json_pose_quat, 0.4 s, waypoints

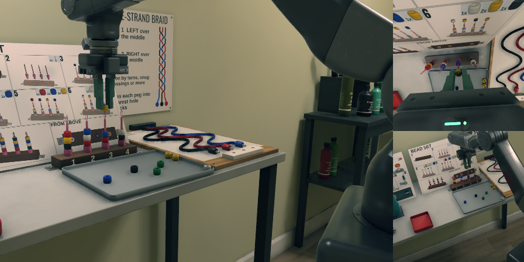R 742 -136 138, 0 0 -100, -27 -96 0, 16. Camera 96 579 272, 47 -86 -20, -88 -48 3
{"arm": {"position": [0.742, -0.136, 0.138], "rotation": [0.000, -0.990, 0.138, 0.001], "gripper": 0.016}}

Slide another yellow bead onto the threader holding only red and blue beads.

{"arm": {"position": [0.743, -0.136, 0.098], "rotation": [0.000, -0.990, 0.138, 0.000], "gripper": 0.012}}
